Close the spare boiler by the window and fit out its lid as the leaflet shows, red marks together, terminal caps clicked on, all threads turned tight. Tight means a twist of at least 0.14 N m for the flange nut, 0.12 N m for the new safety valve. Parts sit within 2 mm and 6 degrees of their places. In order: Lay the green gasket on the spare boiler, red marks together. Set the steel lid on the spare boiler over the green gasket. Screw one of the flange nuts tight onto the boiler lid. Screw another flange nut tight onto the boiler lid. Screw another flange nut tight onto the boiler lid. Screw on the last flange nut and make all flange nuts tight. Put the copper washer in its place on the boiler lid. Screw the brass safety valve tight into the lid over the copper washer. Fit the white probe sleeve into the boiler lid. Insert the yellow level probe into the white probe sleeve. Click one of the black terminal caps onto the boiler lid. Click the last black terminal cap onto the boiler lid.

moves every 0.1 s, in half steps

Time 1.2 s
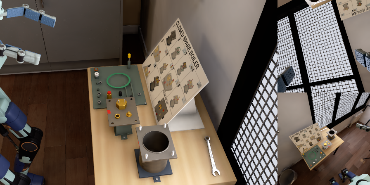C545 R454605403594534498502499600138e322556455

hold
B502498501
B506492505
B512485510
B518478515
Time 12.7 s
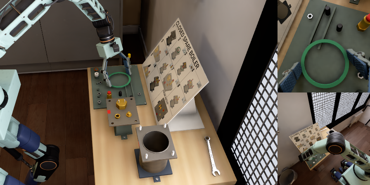C545 R489730512527593475429501429109e443604475

R501448498499496502500
R503436490499492502500
R510420472501490502500e490444445
R516410455501486504500e488436428
R524414436501484504500e486436424
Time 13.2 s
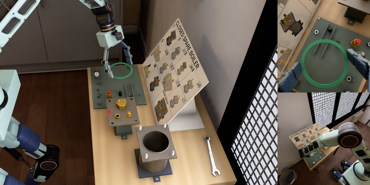C545 R492710505528594479437501422109e439591463

R526424428501484504500
R528430419501484504500
R530436413499484504500
R533442409499482504500
R533448409499482504500
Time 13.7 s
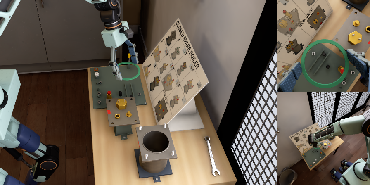C545 R500692482529594484451500413109e432577442

R534452406499484502500
R533454401501484502500
R533460401501484502500e476482437
R536462398499482502500
R537468396499482502500
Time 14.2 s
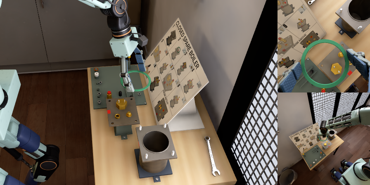C545 R510681455530595490466500406109e424570426

R536472398499482502500
R536480398500484500500
R539484395500482500500
R537492394500482500500
R537502394498482499500e512514441
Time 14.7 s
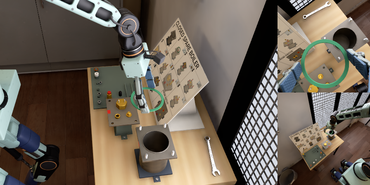C545 R520676426531595495483501402109e422570413

R537518396498482499500e519522437
R535534402500482500500
R526556426500484500500
R516572450499486498500
R508564477499492498500
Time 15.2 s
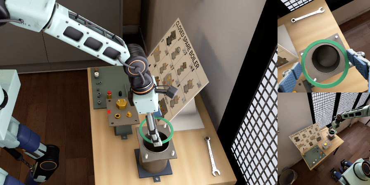C545 R527688407531595500497501400109e430578397

R502546494
R498524501
R499508502
hold
R500500500500498500500
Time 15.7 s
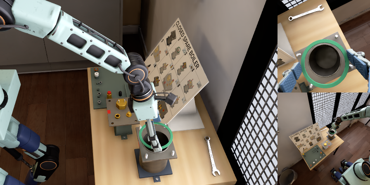C545 R527694406532595500498500400109e432580397

hold
hold
R500508500
R501516502502502499500
R503522503
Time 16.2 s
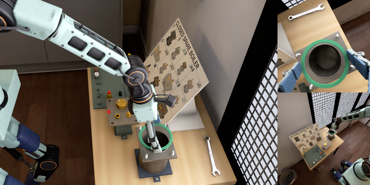C545 R527696406532595501498501400109e433581396

R501524502501500498500
R502522501
R502518501
R500516500
R498514499
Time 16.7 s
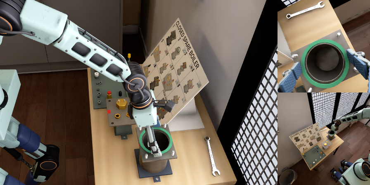C545 R528702407533594501498501400109e436583396

R500508500
hold
hold
hold
R500500500500500500513
hold
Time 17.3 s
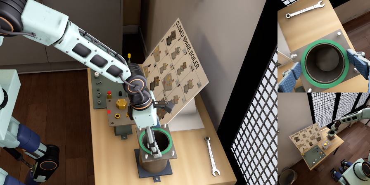C545 R528702407533594501498501400113e436583396

hold
hold
hold
hold
R499482502
R497462503
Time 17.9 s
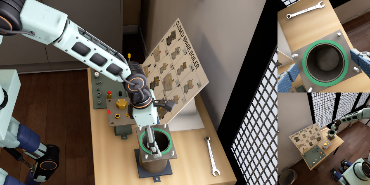C545 R528700407533594501498501400123e436583396

R486440519501496498500
R474426536500494500481
R459432559500492500500
R448444575500492500463e444458532
R440460585500492500500
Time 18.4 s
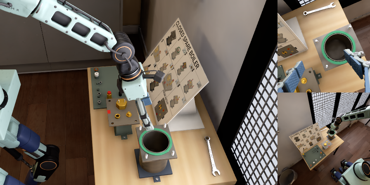C545 R519685418534594502504501400099e423572402

R436472590500492500466
R437488595502492501500
R437502595502492501479
R438518589500492500500
R441532586500492500500
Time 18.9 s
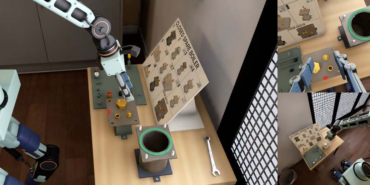C545 R500684445535594504512500401052e412565415

R452552570502492501500
R463570552501492502500
R480564528499494502500
R493548511
R498524501
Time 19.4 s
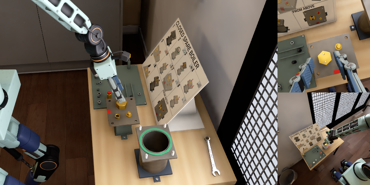C545 R494698455534594506516500401052e419567421

hold
hold
hold
R502506499
R504512499
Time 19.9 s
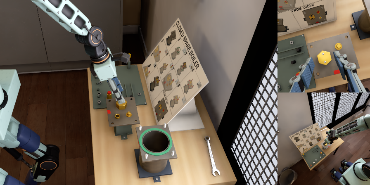C545 R494699455534594506516500401052e420568421

R504522501
R502526501
R498534499
R498538499
R500532500501498498500
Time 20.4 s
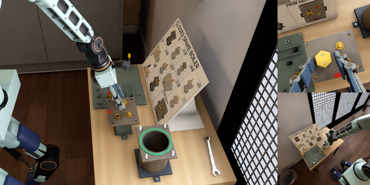C545 R494708455533594506516501401052e426571425

R500522500
R500508500500500500500
hold
hold
hold
R500500500500500500460
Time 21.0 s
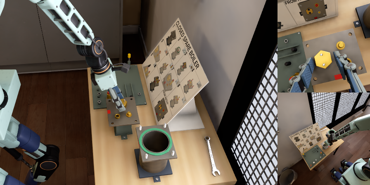C545 R494710455534594507517501401052e427572427

R500500500500500500460
R500500500500500500460
R500500500500500500460
R500500500500500500490
R500500500500500500490
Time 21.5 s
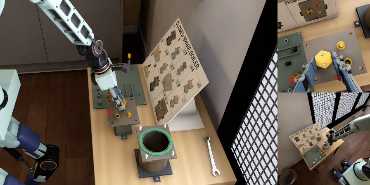C545 R494710455534594507517501401038e427572427

R500500500500500500490
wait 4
R500484500e492496483
R500466500e479488471
R502438499e461480467
R500414500
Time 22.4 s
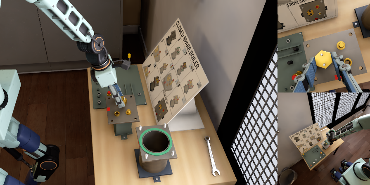C545 R494704455533594507517501401038e424570421

R502406499
R505408497
R512406487
R522402473
R535408454
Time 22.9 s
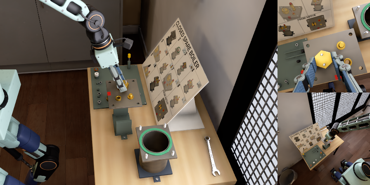C545 R496681452532594507517501401038e408564417

R545418440
R552428429
R556440424
R559452419499502498500e521512462
R560464417
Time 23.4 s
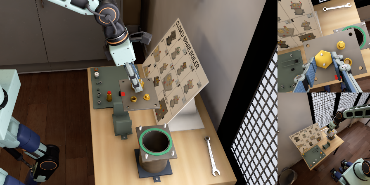C545 R510664433532594507517501401038e408564411

R559480414
R558496418
R548522432
R535540449
R518542474
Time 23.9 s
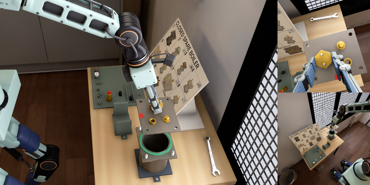C545 R524668413533594507517502401038e419572399

R505530491
R498514501
R497500503
R499492502498500499500
R498492501
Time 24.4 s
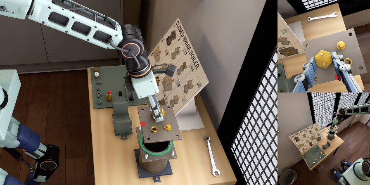C545 R525673412533594507516501401038e422573398

hold
R496492501499500498500
R498492499
R498496499
R498504501498498499500
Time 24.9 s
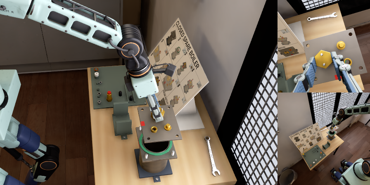C545 R525673412533594507516501401038e421573398

R496516501
R496530501
R496542499
R498552499498500499500
R498548499
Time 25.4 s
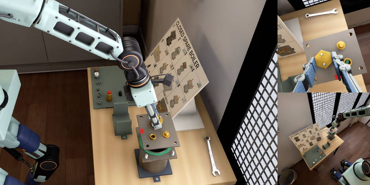C545 R525682412533594507517501401038e425576397

R496540499
R498520499
R498506501
hold
hold
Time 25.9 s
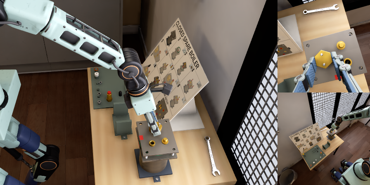C545 R525691412533594506517501401038e429578396

hold
hold
R498492499
R496490499
hold
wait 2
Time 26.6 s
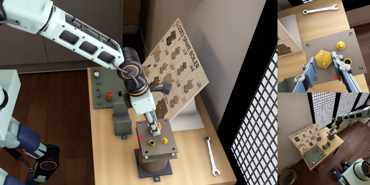C545 R524691412533594506517500401038e428578396

R500502500e505506491
R500510500e509510490
R500514500e509508496
R498514501e510506501
R496514499e510504503
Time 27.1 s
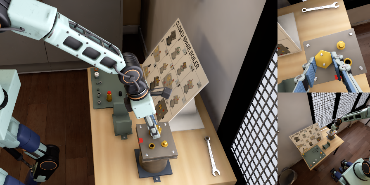C545 R525696412533594506517501401038e431580394

R498512499e508504502
R498504499e505502504
Re503502505
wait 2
R498506499500500500512
hold
